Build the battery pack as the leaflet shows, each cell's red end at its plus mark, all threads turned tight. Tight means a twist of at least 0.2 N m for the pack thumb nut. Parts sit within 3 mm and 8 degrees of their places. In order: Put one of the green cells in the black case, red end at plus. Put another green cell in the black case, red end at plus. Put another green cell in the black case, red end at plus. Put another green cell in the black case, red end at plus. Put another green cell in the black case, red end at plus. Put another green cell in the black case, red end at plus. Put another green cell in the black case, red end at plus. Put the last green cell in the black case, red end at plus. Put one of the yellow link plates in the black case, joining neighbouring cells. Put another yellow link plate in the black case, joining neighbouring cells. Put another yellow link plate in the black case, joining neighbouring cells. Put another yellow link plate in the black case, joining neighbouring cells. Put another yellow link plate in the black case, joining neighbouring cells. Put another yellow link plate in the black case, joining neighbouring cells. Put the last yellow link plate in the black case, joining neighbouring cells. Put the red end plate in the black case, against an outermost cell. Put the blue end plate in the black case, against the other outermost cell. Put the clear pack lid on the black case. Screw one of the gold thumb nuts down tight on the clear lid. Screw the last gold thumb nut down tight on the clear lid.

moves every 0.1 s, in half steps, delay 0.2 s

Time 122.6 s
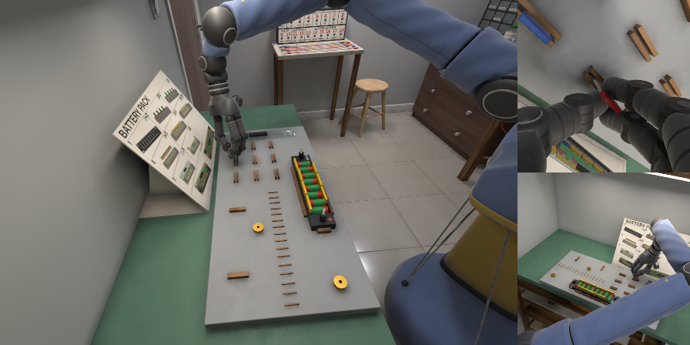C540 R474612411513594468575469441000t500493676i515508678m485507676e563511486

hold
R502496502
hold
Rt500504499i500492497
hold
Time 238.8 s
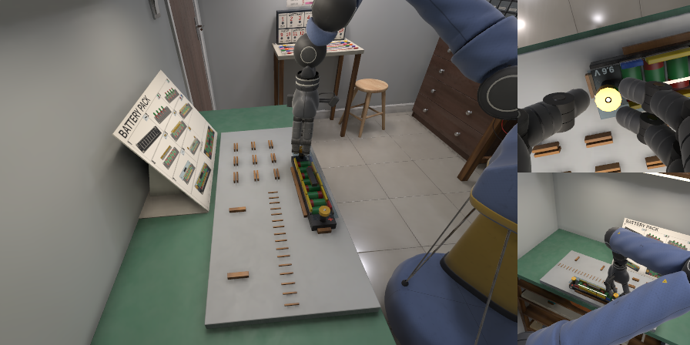C540 R528605407500600500487500401026t500475676i515523678m485523678e591483491

R498496498502404500500
R500498496502404500500e501482486
R500498496500404500500
R502496496500406500500
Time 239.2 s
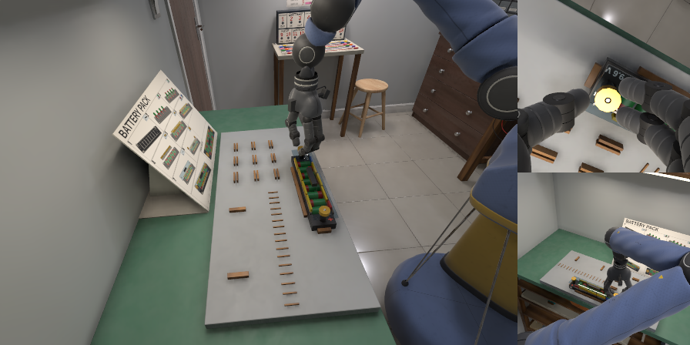C540 R528605407500600500556500417026t500475676i515523678m485523678e592480488

R500496496500406500500
R502496496500404500500
R502498496500404500500e505484486
R504498496500404500500
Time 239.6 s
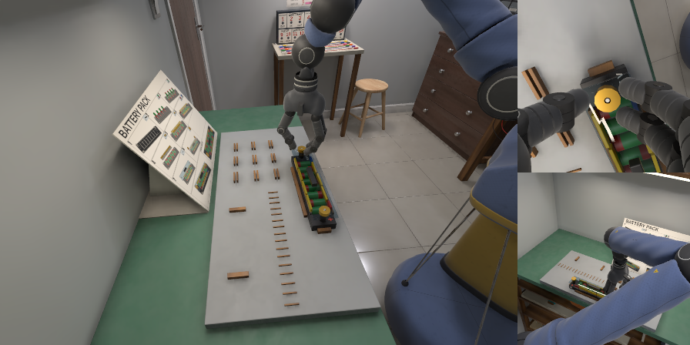C540 R528605406501600500596500474026t500475676i515523678m485523678e592476485

R504496496500404500500
R504496496500404502500
R506498497500406502500
R506498497500406500500
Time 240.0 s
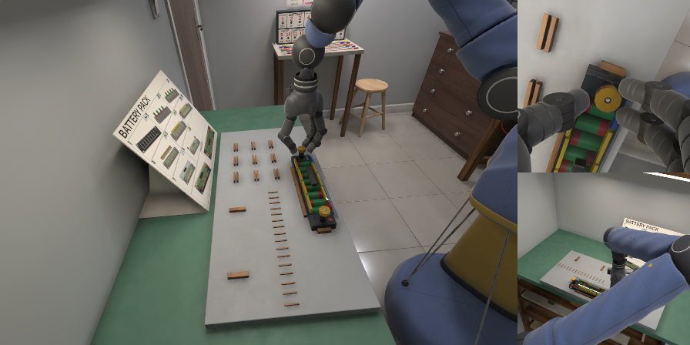C540 R528605406501600500590499544026t500475676i515523678m485523678e594472481

R506496499502404500500
R506496499500404500500e506482484
R506498501500404500500
R506496501500404500500
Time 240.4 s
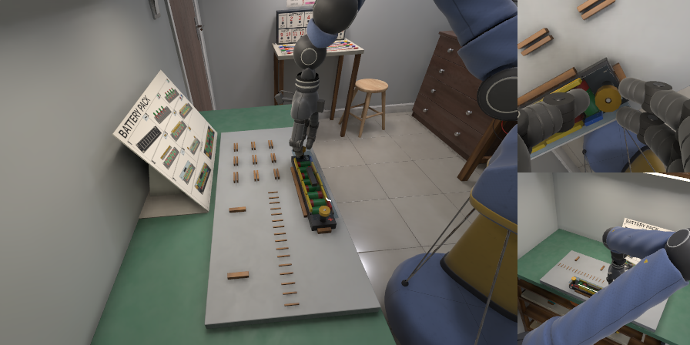C540 R528606405500600500538500592026t500475676i515523678m485523678e595468478

R506498501500404500500
R504496500500404500500t500505500i500495500m500496500
R504496502500406500500
R506496503500412500500m500496500
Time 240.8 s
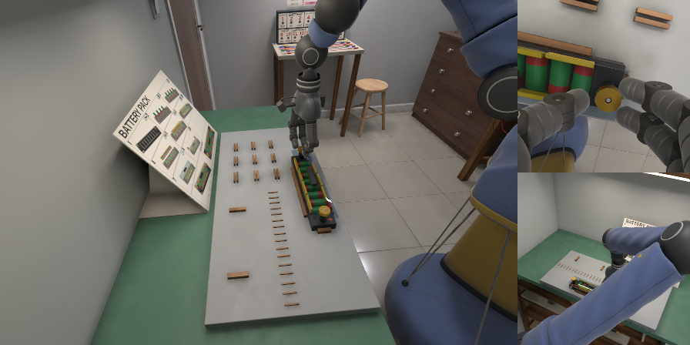C540 R529606405500600500468500595026t500475676i515523678m485523678e597464475

R504498500500444500500t500505500i500500499m500495500
Rt500505500i500501500
Rm500501500
Rt500502499i500498500m500499499
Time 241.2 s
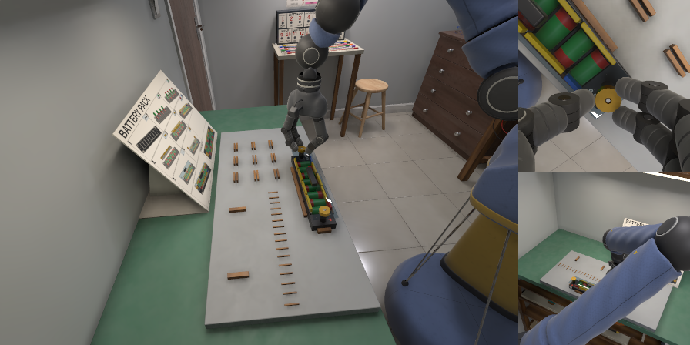C540 R530606406500600500420500560017t500480676i515520678m485519678e599461473

Rt500505497i500494498m500495498
Rt500509496i500491497m500491497
R502496500500508500500t500506497i500495498m500494498e490524521
R502496498500536500500e482542538
R502498498500562500500t500506498i500496499
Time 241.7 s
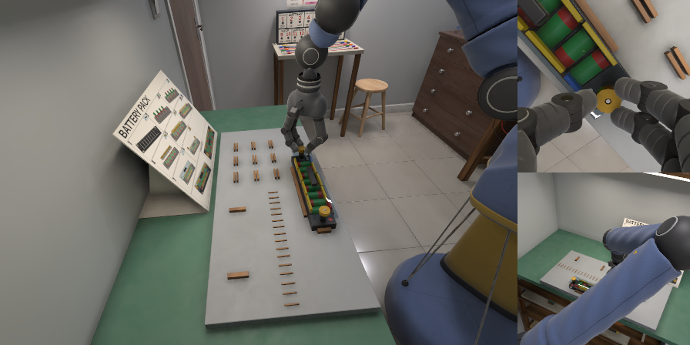C540 R530606406500600500420500560013t500483676i515519677m485517677e599461473

R500496498500576500500t500507498
R500496496500586502500t500508497i500495498m500494498
R500496496500594502500t500510496i500494498m500493498
R500496498500596500500
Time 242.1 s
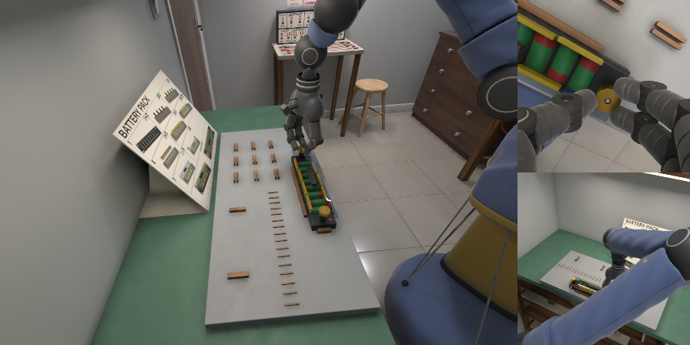C540 R529606405501600500456501590013t500482676i515519677m485517677e596468479

R498496500500596500500
R498496500500598500500
R500496500500598500500
R500498500500596500500
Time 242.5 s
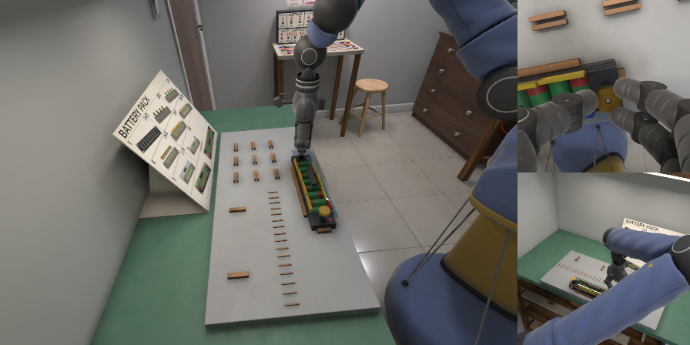C540 R528606405500600500527500596012t500483676i515519677m485517678e594472482

R500498500500596500500e491516511
R500496502500598500500
R502496502500598502500
R502496502500596502500
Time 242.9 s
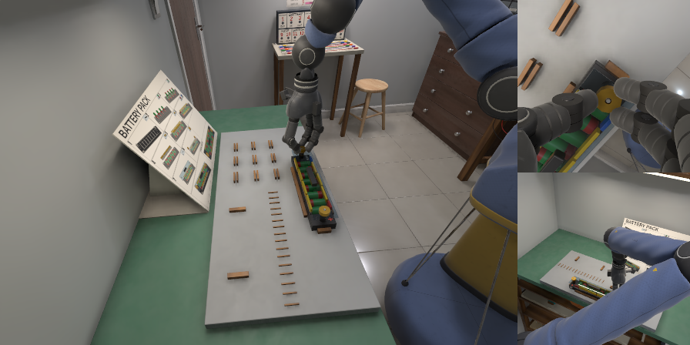C540 R528606406501600500584500554012t500483676i515519677m485517678e592476485

R502496502500596500500
R502498502500596500500
R504496502500596500500e495514508
R504496502500594500500e502498500
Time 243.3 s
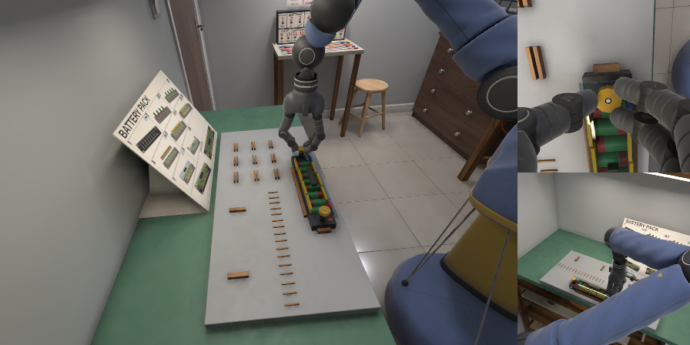C540 R528606406500600500599500485012t500483676i515519677m485517678e591480488

R504496502500592500500
R504496502500592500500
R506498503500594500500e495520514
R506496501500596500500
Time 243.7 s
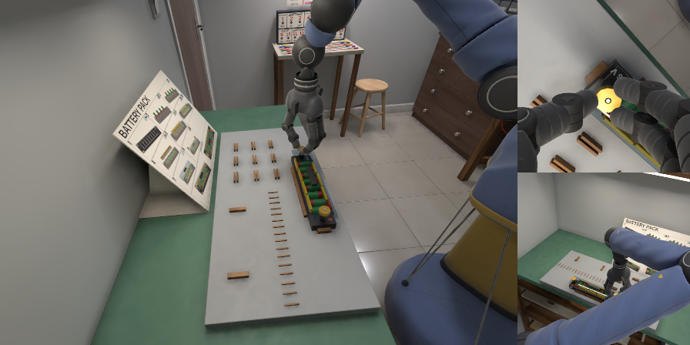C540 R528606407500600500566500425012t500483676i515519677m485517678e591481489

R506496501500598500500
R506496501500598502500
R506496499500598502500
R506498499498598500500e495518512
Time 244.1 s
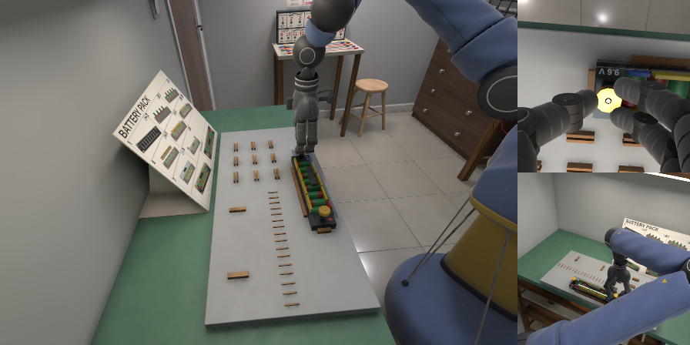C540 R528606407500600500500500400012t500483676i515519677m485517678e590484491

R506496499498596500500
R506496497500596500500
R504498496500596500500
R504496496500594500500
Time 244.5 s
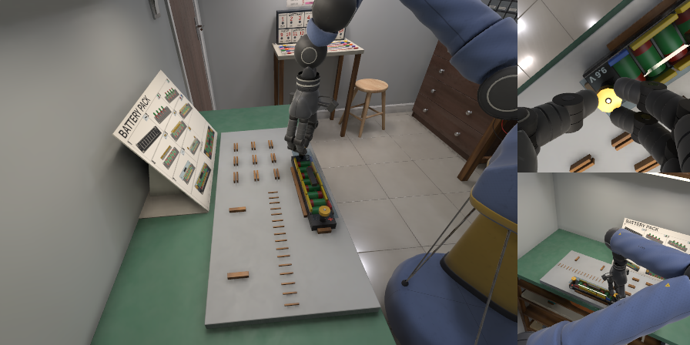C540 R529606407500600500433500426012t500484676i515519677m485517678e590488493

R504496496500586500500e495512506
R504498496500564502500e504494498
R504496498500540502500t500505498i500496499m500495498
R504496498500522500500t500501500i500499500m500499500
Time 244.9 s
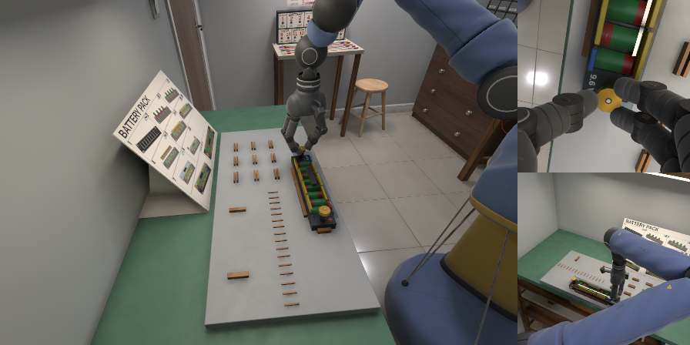C540 R530606407500600500401500486012t500483676i515519677m485517678e589489494

R502498500498512500500t500499500i500501500m500501500
Rt500498500i500502500m500502500
Rt500497500i500504500m500504500
Rt500496500i500504500m500504500
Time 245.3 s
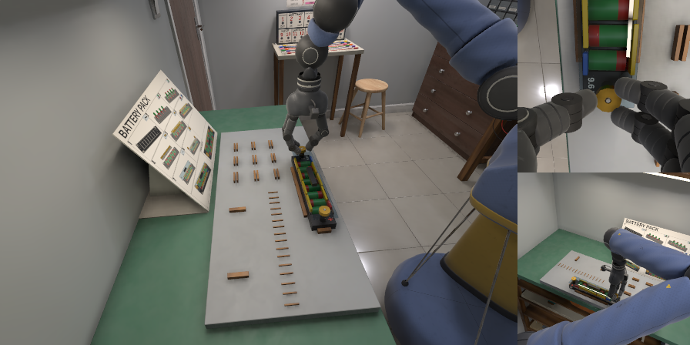C540 R530606407500600500400500498015t500482676i515520678m485519678e589489494

hold
R502496498t500497500m500502500
R502496498502488500500t500497500i500499500
R502494500502454500500i500499500m500501500
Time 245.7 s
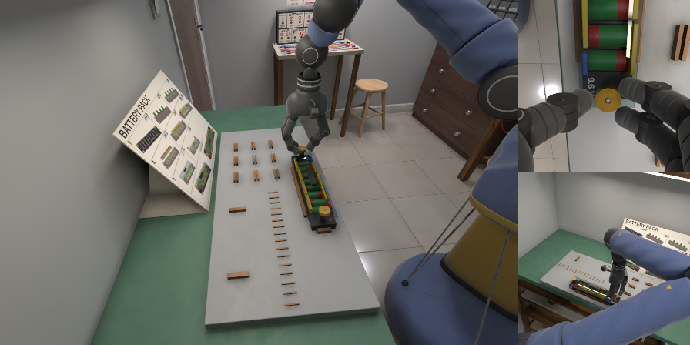C540 R530606407500600500400500497022t500478676i515524678m485522678e589489494

R502492502500422500500
R502494502500408500500e508488497
R500496502500404500500i500501500
R498496502500404500500
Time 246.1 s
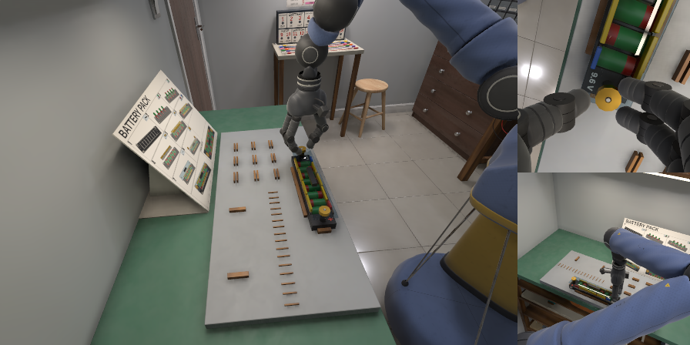C540 R530605407500600500409500458025t500476676i515523678m485523678e590488493

R498498502500404500500
R500498500502402500500
R500496498502402500500
R500496498500404500500e505484488
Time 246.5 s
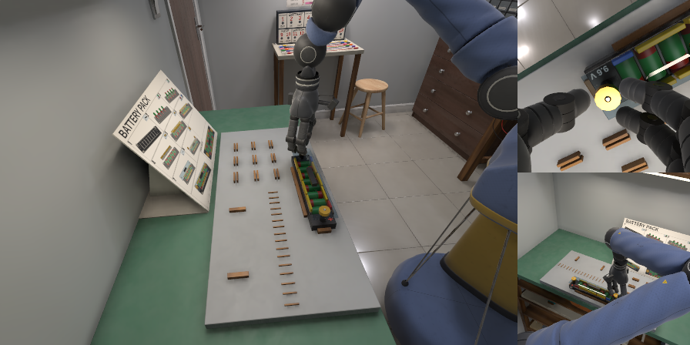C540 R529605407500600500460500408025t500476676i515524678m485523678e591484492

R498498498500404500500
R500498500500404500500
R500496498500402500500
R500496498500402500500
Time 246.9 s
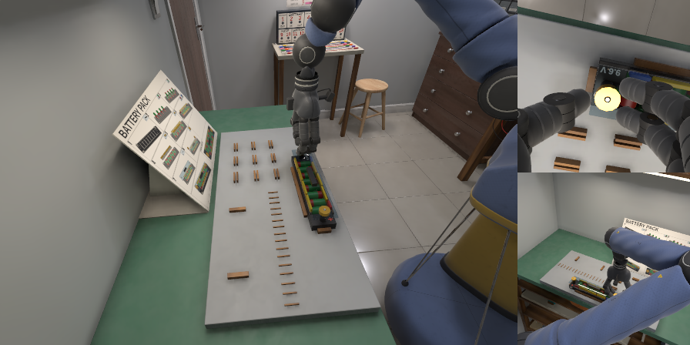C540 R528605407500600500531500405025t500476676i515524678m485523678e592480488

R500496496500404500500
R501496494500404502500
R500496496502404502500e504482484
R502498496502404500500
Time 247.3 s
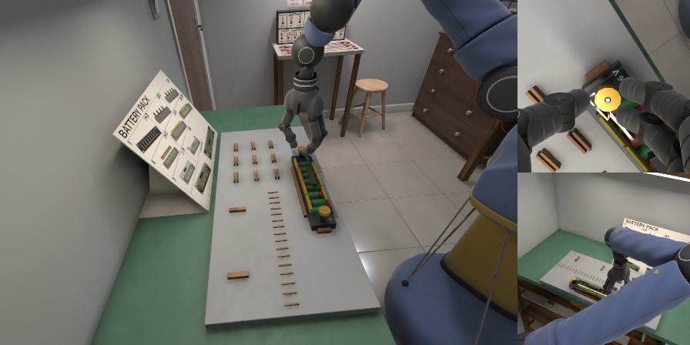C540 R528605407500600500591500458025t500476676i515524678m485523678e593476485

R504498496500404500500
R502498496500402500500e505486488
R504496496500402500500
R505496494500404500500
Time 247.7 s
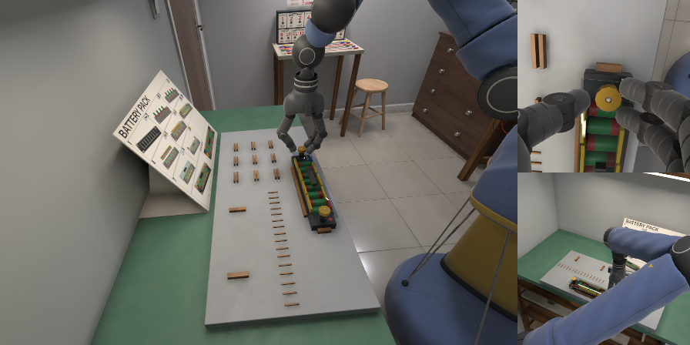C540 R528606406500600500596500529025t500476676i515524678m485523678e594471481

R506496497500404500500
R506498499500404500500
R506498499500404500500e505484486
R506496499500402500500
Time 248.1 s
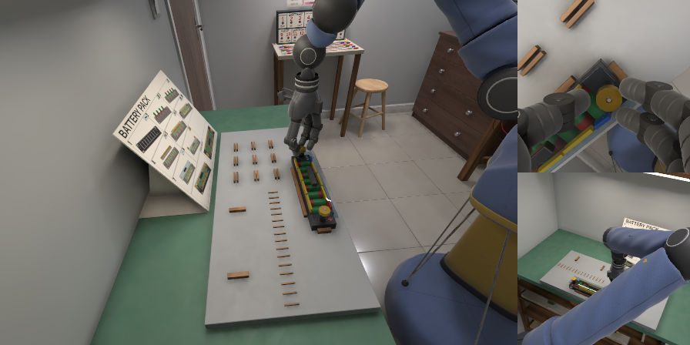C540 R528605405500600500560500580025t500476676i515524678m485523678e595468479

R506496499500404500500
R506498501500404500500
R506498503500402500500t500504500i500495500m500495500
R506496503500404500500
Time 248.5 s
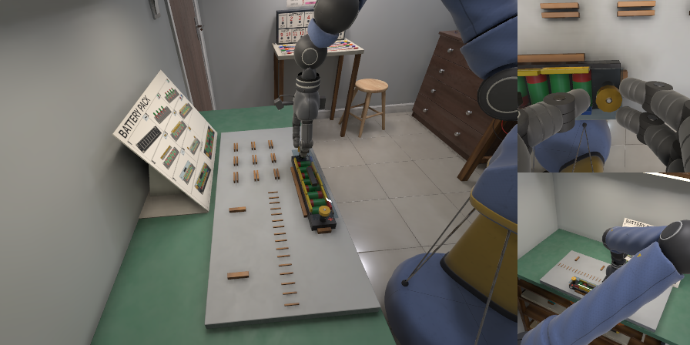C540 R529606405500600500492500600025t500476676i515524678m485523678e597464475

R504496500500416500500m500495500e506486484
R504496500500452500500t500504501i500501500m500499500
Rt500504501i500501500
R502496500500498502500t500504500m500501500
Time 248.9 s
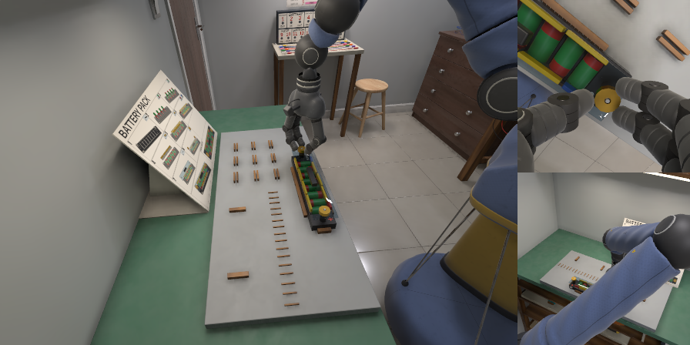C540 R530606406501600500433500574017t500479676i515520678m485519678e599461472

Rt500506500
Rt500504498i500497499m500497499
R502498498t500508497i500494498m500493498
R502498498500504500500t500510495i500491497m500490497e489516513
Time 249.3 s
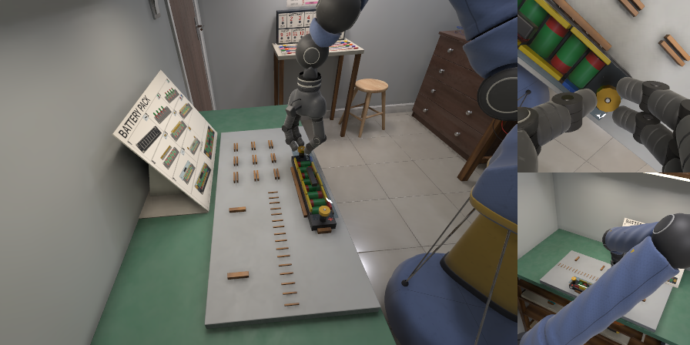C540 R530605406500600500431500573015t500483677i515521678m485520678e600460471

R502498498500514500500m500491497e483534532
R502498498500538500500t500510496m500491497e480542538
R500498498500560500500
R500498498500570500500
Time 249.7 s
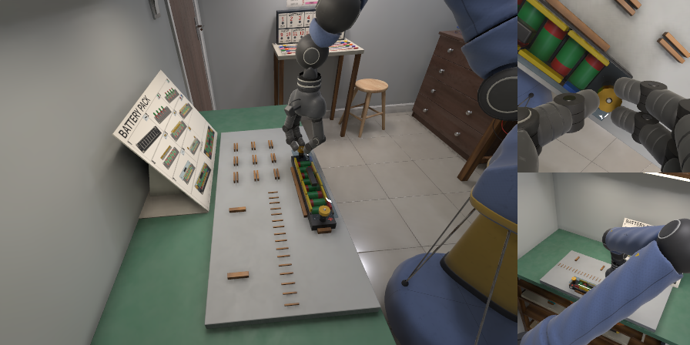C540 R529606406500600500437500578011t500484676i515519677m485518678e598463475

R500498498500582500500
R500498498500592500500
R500498500500596500500
R500498500500596500500
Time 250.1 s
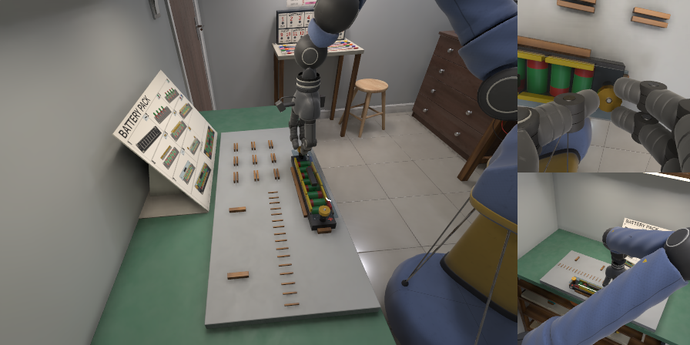C540 R529605405500600500498500600011t500484676i515518677m485518678e595469479

R500498500500598500500e489518513
R500498500500598502500
R502498500500598502500
R502498502500596500500
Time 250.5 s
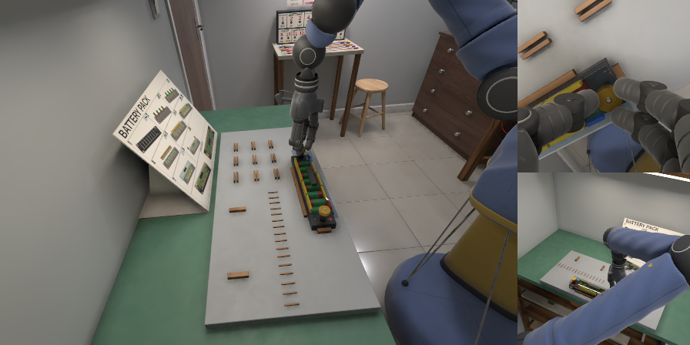C540 R528606405500600500565500576011t500484676i515518677m485518678e594473482

R502498502500596500500
R502498502500598500500
R502498502500598500500
R502498502500598500500e493520513
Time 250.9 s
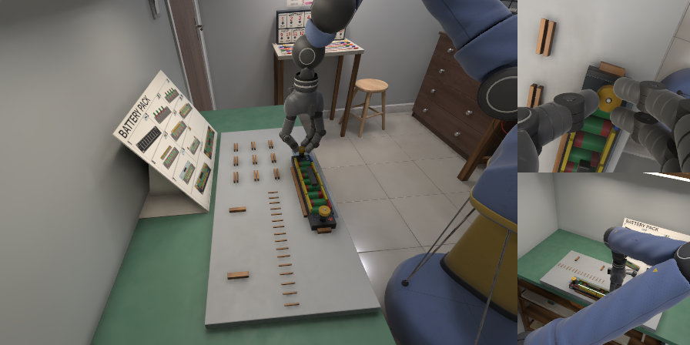C540 R528606406500600500598500522011t500484676i515518677m485518678e592476485

R504498502500598502500
R504498502500596502500
R504498500498596500500e499504506
R504498500498594500500
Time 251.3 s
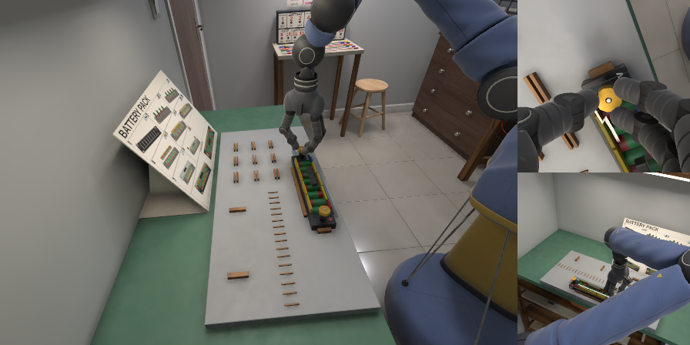C540 R528606407500600500583500444011t500484676i515518677m485518678e591481489

R506498501500590500500
R506498501500592500500e495518512
R506498501500596500500
R506498499500598500500
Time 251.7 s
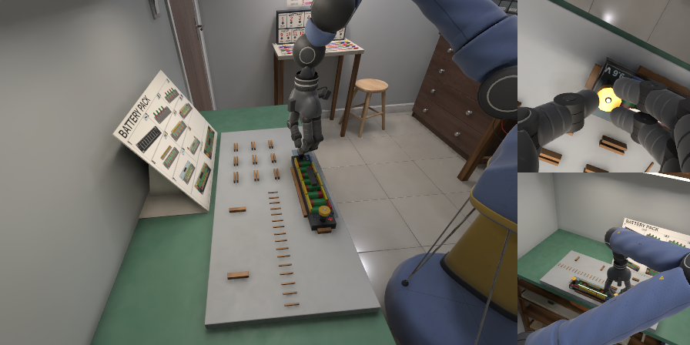C540 R528606407500600500536500407011t500484676i515518677m485517678e591481489

R506498499500596500500
R506498499500596502500
R504498496498596502500e497520514
R504498496498596500500
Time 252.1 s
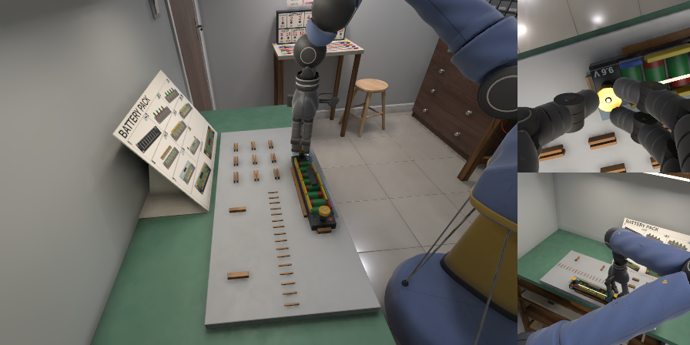C540 R529605408500600500465501406010t500484676i515518677m485517678e590485491

R504498496500594500500
R504498496500592500500
R504498496500588500500
R504498496500566502500e495512506
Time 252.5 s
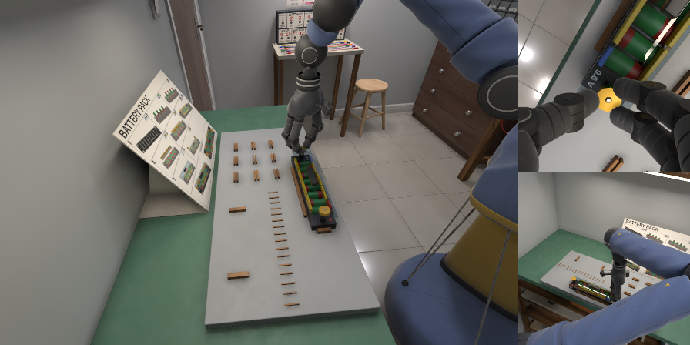C540 R530605407500600500412500452010t500484676i515518677m485517678e589488493

R502498498500542502500t500506498i500496499m500494498e504492496
R502498498500524500500t500502500i500499500m500498500
R502498498500512500500t500499500i500501500m500501500
Rt500498500i500502500m500502500
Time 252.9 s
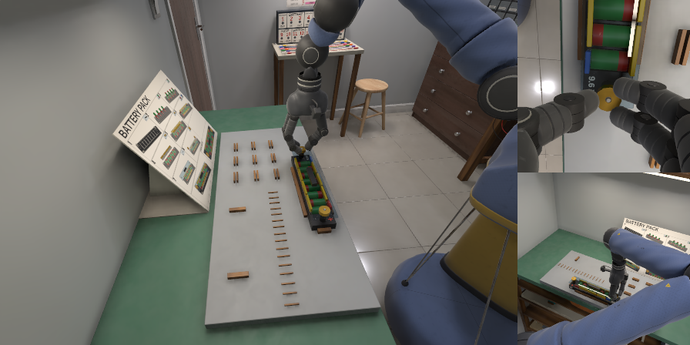C540 R530605407500600500400500493011t500484676i515518677m485517678e589488493

Rt500497500i500504500m500504500
R502498500500500500500t500495500i500505500m500505500
Rt500493500i500507501m500505500
Ri500504501m500503500
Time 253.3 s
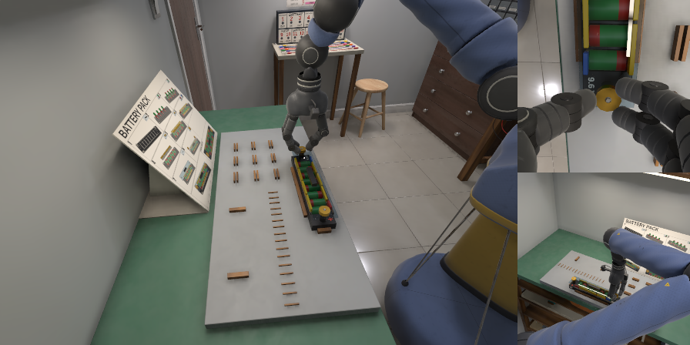C540 R530606407500600500400500497017t500481677i515521677m485520678e589488493

R504496498500490500500i500500501m500501500
R502496500500456500500t500499500i500498500
R502494502500424500500e508490499
R500494504500408500500
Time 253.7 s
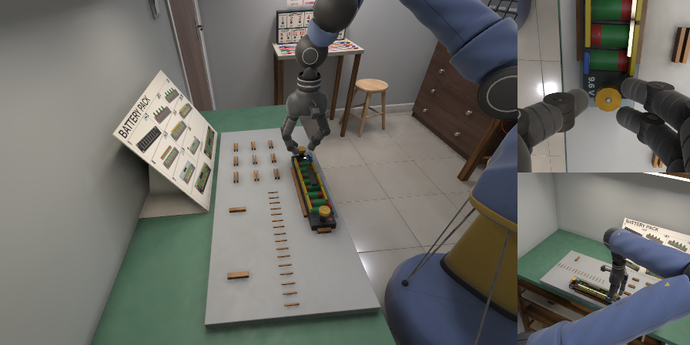C540 R530606407500600500401500490027t500475677i515525678m485524678e589487493

R500494502500404500500
R500498500500406500500
R500498500500406500500
R498496500500404500500e505484490
